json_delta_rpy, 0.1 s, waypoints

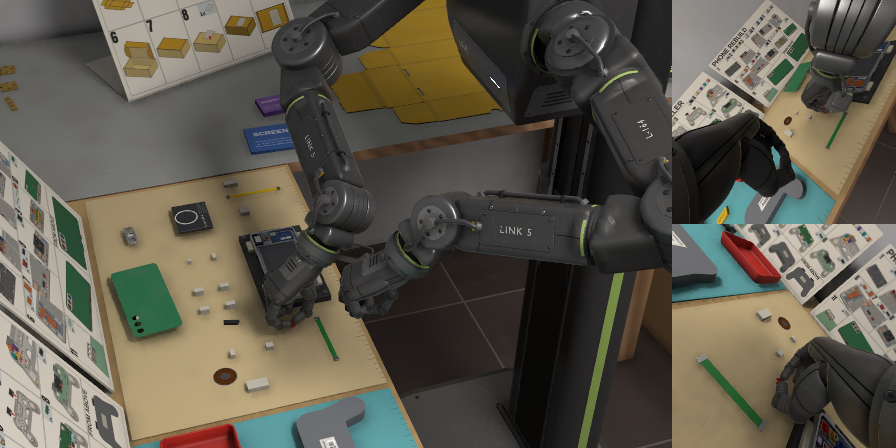R 464 138 11, 0 0 -100, 98 18 0, 0, tips 14 31 90, 16 46 92, 5 36 59, -8 34 53, -18 33 48. L 395 270 128, 0 0 -100, -92 39 0, 0, tips 14 -34 90, 16 -42 91, 6 -38 53, -8 -36 47, -18 -35 43. Base. Camera 749 1248 1084, -24 -75 -61, -95 31 0

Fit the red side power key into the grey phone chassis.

{"right": {"position": {"x": 0.5, "y": 0.1, "z": 3.8}, "rotation": {"roll": 0.1, "pitch": -0.1, "yaw": -0.5}, "thumb": {"thumb_x": 0.1, "thumb_y": 2.0, "thumb_z": -1.0}, "index": {"index_x": -0.2, "index_y": -1.3, "index_z": -1.0}, "middle": {"middle_x": -0.1, "middle_y": -0.1, "middle_z": 0.4}, "ring": {"ring_x": -0.1, "ring_y": 0.1, "ring_z": 0.3}, "little": {"little_x": 0.0, "little_y": 0.0, "little_z": -0.1}}, "left": {"position": {"x": -0.1, "y": -0.3, "z": -0.5}, "rotation": {"roll": 0.3, "pitch": 0.3, "yaw": -0.5}, "thumb": {"thumb_x": 1.8, "thumb_y": -9.9, "thumb_z": -6.0}, "index": {"index_x": 1.4, "index_y": 8.3, "index_z": -5.1}, "middle": {"middle_x": 0.0, "middle_y": 0.0, "middle_z": -0.1}, "ring": {"ring_x": -0.1, "ring_y": 0.4, "ring_z": 0.2}, "little": {"little_x": 0.2, "little_y": -0.1, "little_z": 0.1}}, "base": {"forward": 0.0, "left": -0.4, "turn_left": 0.0}}
